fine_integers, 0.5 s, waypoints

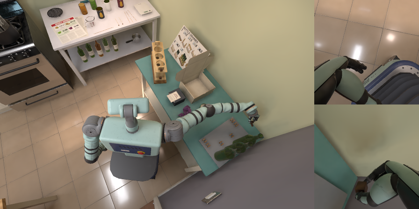R 270 -860 965, -44 -13 -89, 34 -94 -3, 9, tips 13 24 104, 13 55 105, 6 38 53. L 33 268 468, 15 -77 -62, -1 -63 78, 81, tips 13 10 103, 18 -89 104, 3 -90 105. Base. Camera -192 -127 2036, 43 1 -90, 11 -99 4
26956,-85955,96450,29596,5334,-7196,928,1273,2437,10423,1305,5482,10462,551,3769,5273,3251,26751,46847,22426,663,1716,8060,1282,1030,10333,1780,-8902,10426,346,-8951,10525,0,0,0

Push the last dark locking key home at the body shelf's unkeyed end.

33552,-73595,109296,31749,939,-8302,0,1367,3163,10286,1366,4888,10343,553,3774,5271,3255,26750,46845,22423,663,1719,8060,1268,1024,10334,1784,-8896,10429,340,-8944,10527,-20,-21,2
